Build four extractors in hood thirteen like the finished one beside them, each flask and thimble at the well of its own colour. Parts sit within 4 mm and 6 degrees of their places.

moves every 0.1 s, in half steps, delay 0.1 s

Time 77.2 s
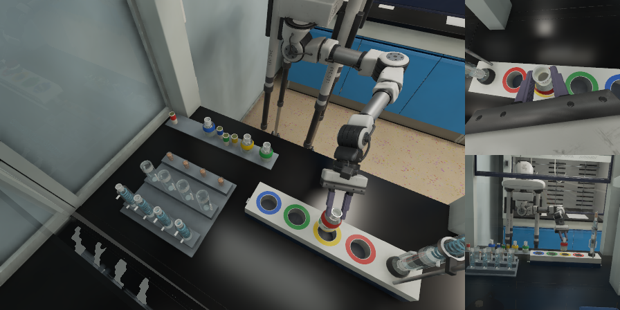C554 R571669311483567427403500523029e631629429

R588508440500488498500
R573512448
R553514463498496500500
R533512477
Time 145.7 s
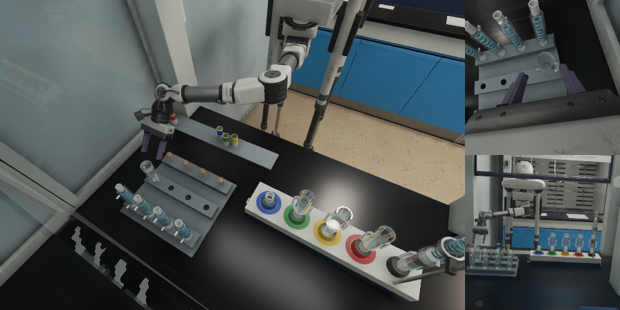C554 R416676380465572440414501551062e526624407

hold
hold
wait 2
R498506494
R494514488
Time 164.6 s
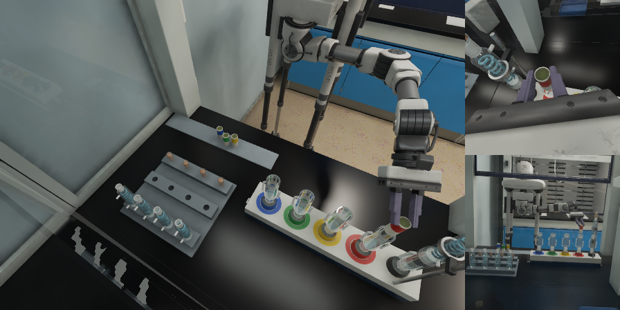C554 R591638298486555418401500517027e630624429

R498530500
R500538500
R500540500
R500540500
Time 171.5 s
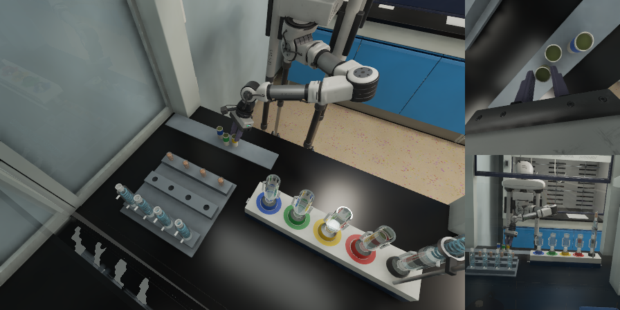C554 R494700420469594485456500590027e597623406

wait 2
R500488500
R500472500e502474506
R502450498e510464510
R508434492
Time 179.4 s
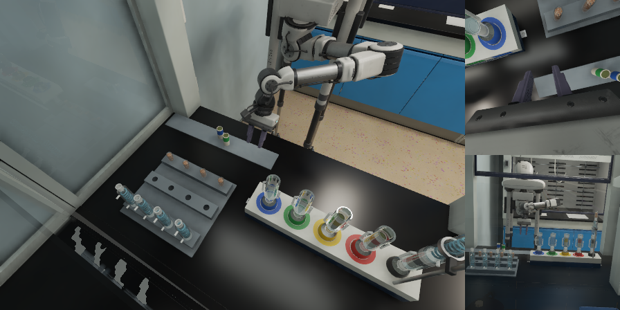C554 R509672390481594472418500557036e610610416

R434538582500510500500
R434538582500510502500
R434540582500510502500
R436542580500510500500
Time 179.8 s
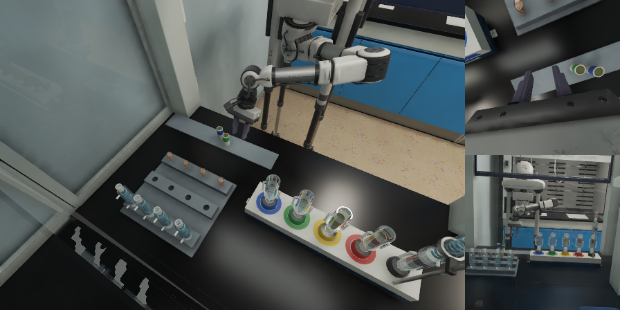C554 R496679407479594473422500563036e597610409

R440544574500508500500
R448542565502506500500
R465534545
R479524525
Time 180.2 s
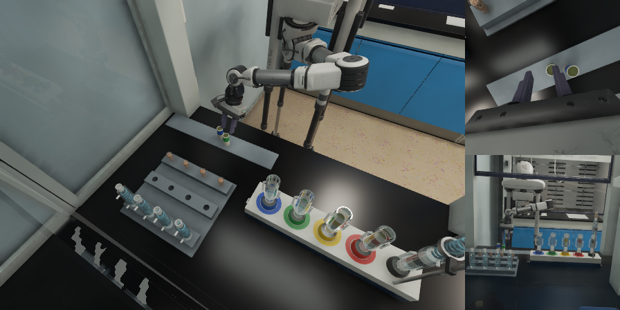C554 R485688420478594475425500566036e581612403

R492512512
R498504504
hold
hold
R500512500
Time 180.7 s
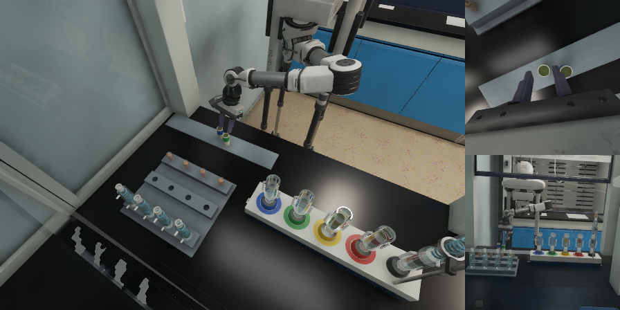C554 R485689421478594475425500566036e579613403

R500524500
R500540500
R500546500
R500542500
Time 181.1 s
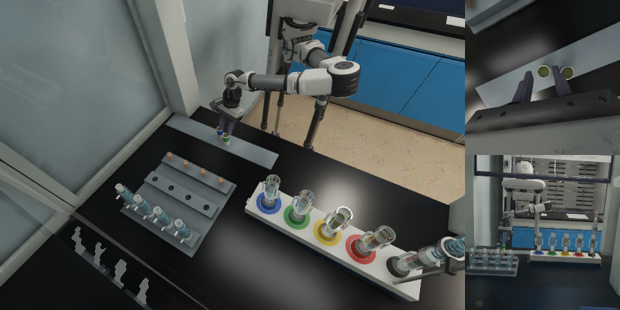C554 R485695421478594475425500566036e578617402

R500530498
R500516500
hold
hold
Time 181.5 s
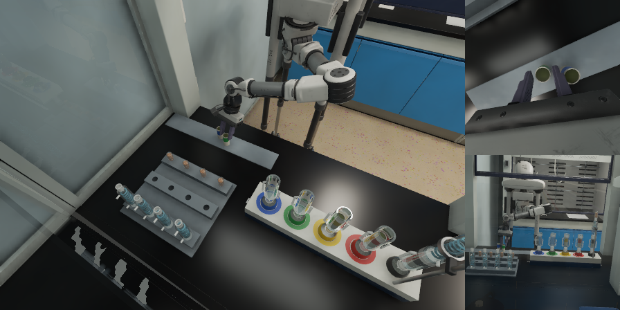C554 R485701421478594475425500566036e577620401

R500500500500500500490
hold
hold
hold
hold
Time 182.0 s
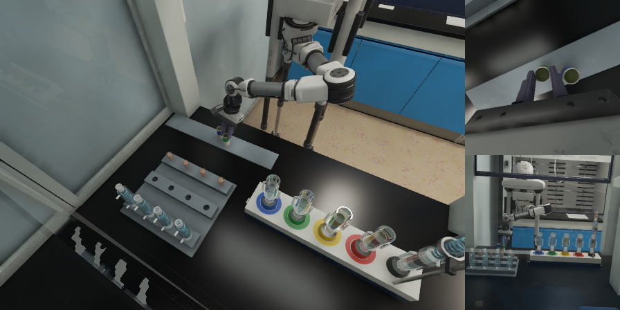C554 R485701421478594475425500566027e577620401

hold
R500488500
R500472498
R502450496
R508436490
R523426473498498500500
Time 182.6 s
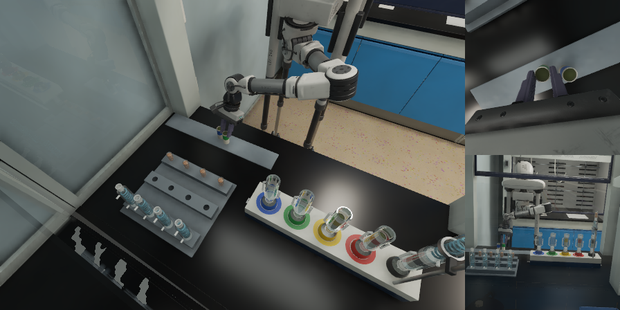C554 R485693421478594475425500566027e580615403

R539424453500494500500
R552428437500492500500
R558436430500490500500
R560442426500490500500
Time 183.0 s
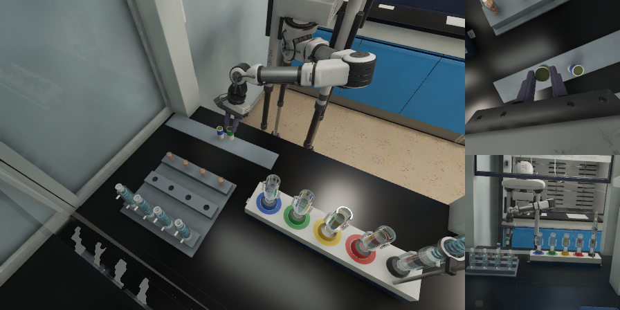C554 R495677409479594474422500562027e595608409

R560444422500490500500
R562446420500488500500
R560448420500488500500
R560450418500488500500
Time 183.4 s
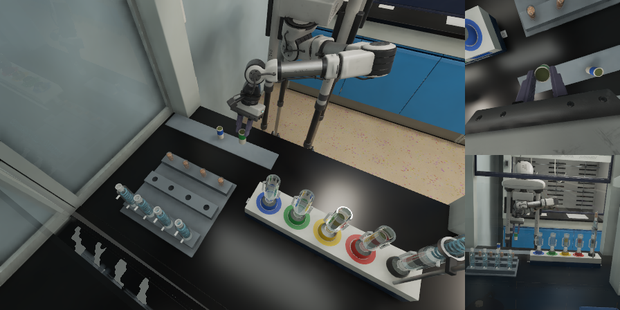C554 R506667395481594473418499557027e608607416

R558450418500488498500
R558450416500488498500
R556450415498488500500
R556454413498488500500
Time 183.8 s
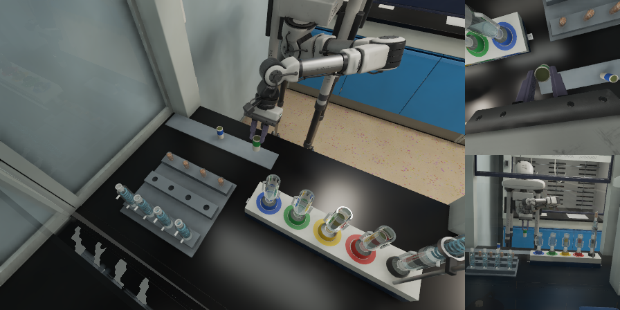C554 R517657377483594471413500550027e614606421

R556454413500488500500
R554454411500488500500
R554456411500486500500
R552458409500486498500
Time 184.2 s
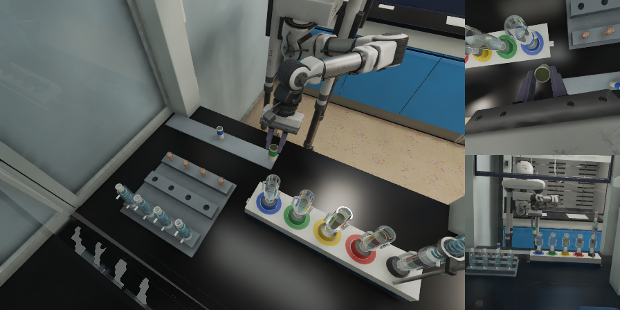C554 R530647357486594470409500541027e614605422

R550460409498488498500
R551462407498490500500
R549466407498490500500
R542476413500490500500
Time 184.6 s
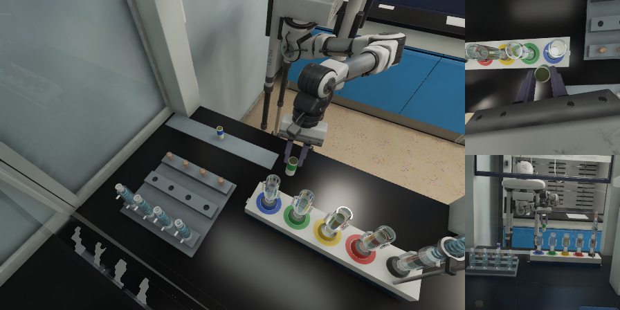C554 R539640340488594469406500534027e609604418

R534486425
R525498447498496500500
R517506466
R506506484
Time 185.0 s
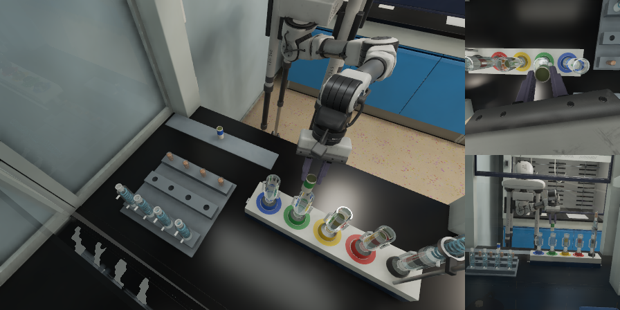C554 R546638327490595469405500530027e604605415

hold
hold
hold
R500510500
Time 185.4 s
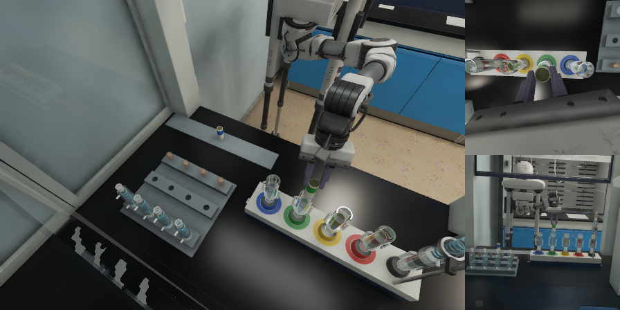C554 R546638326490594469405500530027e604605415

R500520500
R500532500
R500540502
R500542502
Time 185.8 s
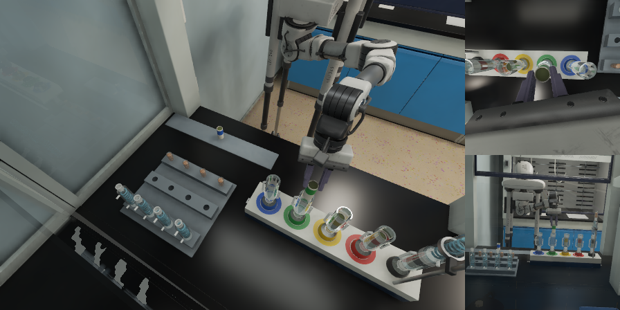C554 R546643326490594468405500530027e606607414

R500542500
R500538500
R500534500
R500524500
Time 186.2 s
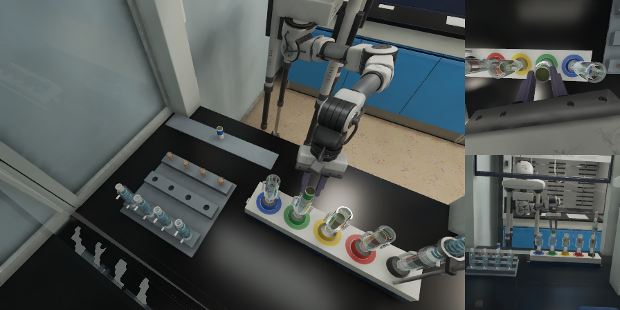C554 R546651326490594468405500530027e607611414

R500518500
hold
hold
hold
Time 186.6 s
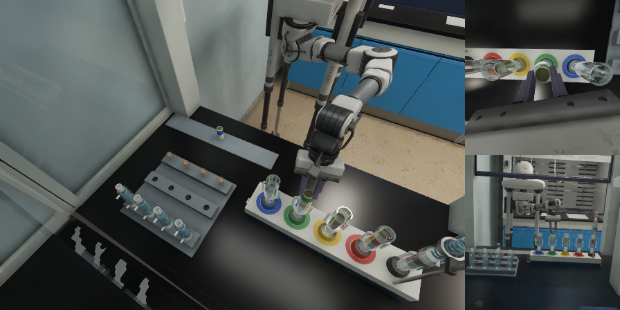C554 R546654326490594468405500530027e608612414

R500500500
hold
R500500500500500498509
hold
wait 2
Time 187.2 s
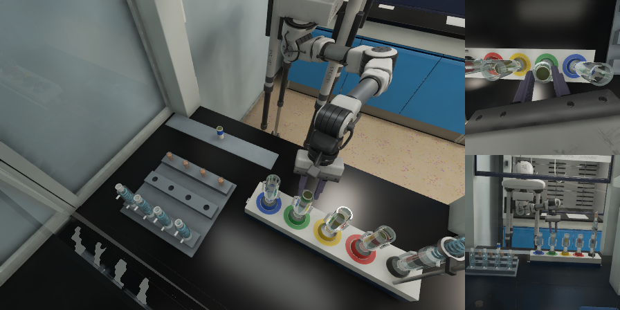C554 R546654326491594468405501530036e607612414

hold
hold
hold
hold
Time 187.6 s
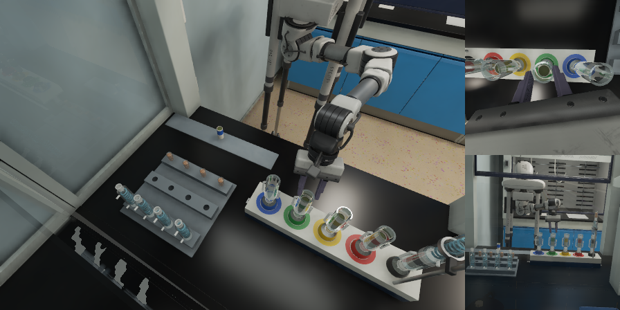C554 R546654326491594468405501530036e607612414

R500488500
R498476504
R489468520500502500500
R477472539500504500500
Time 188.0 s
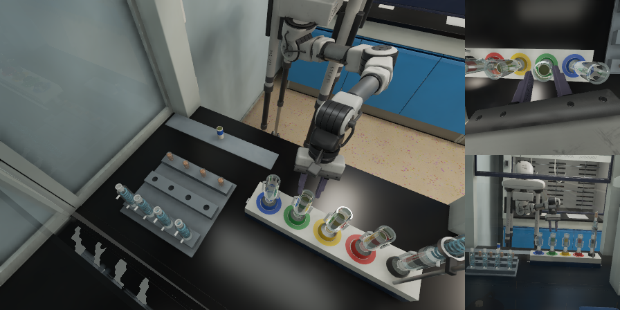C554 R545650327491594468405501531036e607610415

R460484565500508502500
R448502583502510500508
R443518593502512500500
R441526592500514500500e520506511
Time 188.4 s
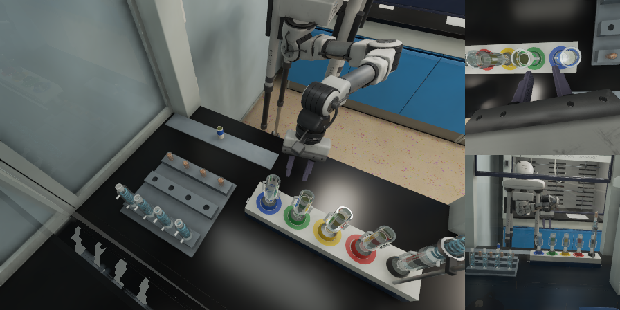C554 R534650345488594469407501538036e611607418

R441530592500514502500
R441532592500514500500
R441534592502514500500
R440534590502514500500
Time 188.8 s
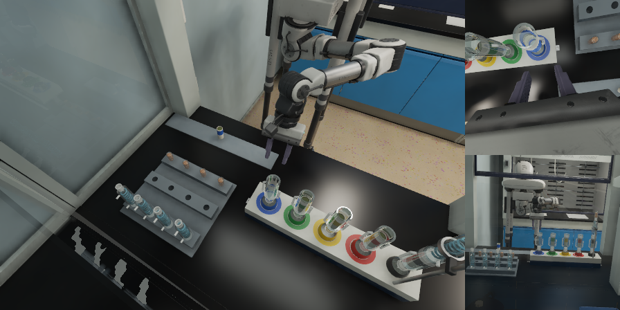C554 R524656362485594470411501546044e613608419

R442536588502512500500
R442536588500512500500
R440536588500514502500
R440538588500514502500
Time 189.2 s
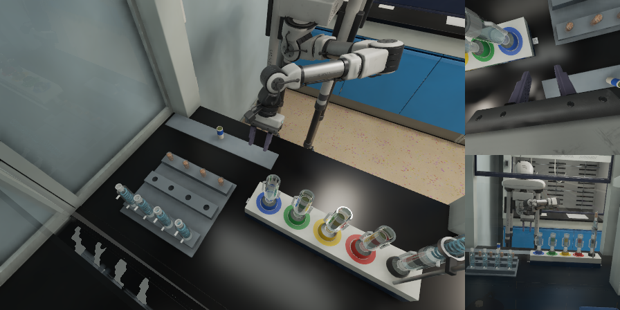C554 R512663380482594471416501554044e610608417

R440538588502514500500
R442538588502512500500
R442540588500512500500
R440540588500512500500
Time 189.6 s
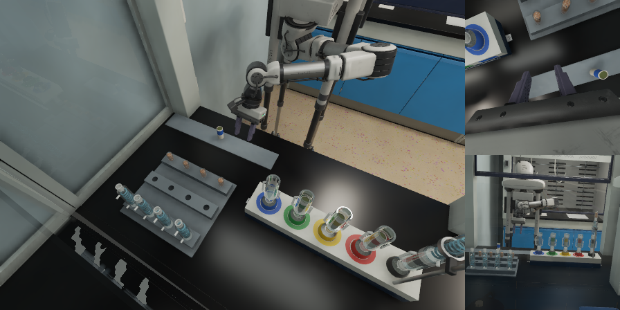C554 R500671398480594473421500561044e602608412

R440540586500514500500
R440540586502512500500
R442542586500512500500
R442544584500510500500
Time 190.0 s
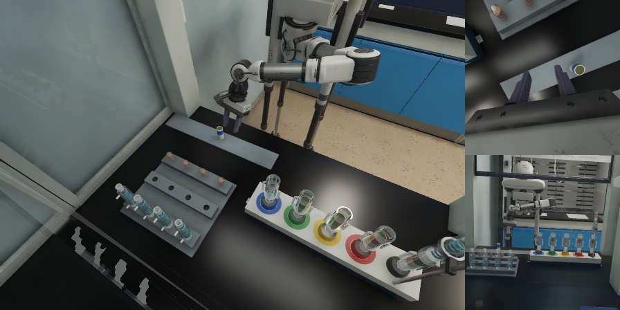C554 R488679416478594475426501568044e587608406

R446544577500508500500
R454542567502506502500
R469536547
R481526528500502500500
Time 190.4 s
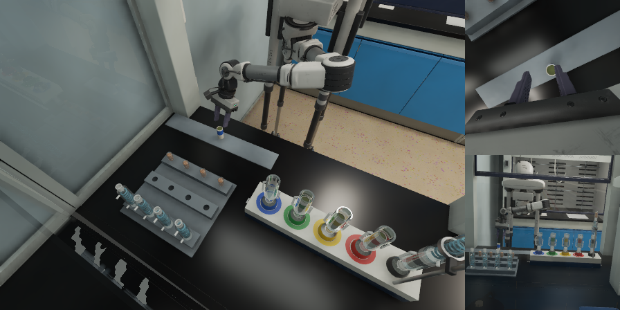C554 R479688430476594476429500571044e570611402

R492512512
hold
hold
R500512498
R500526500
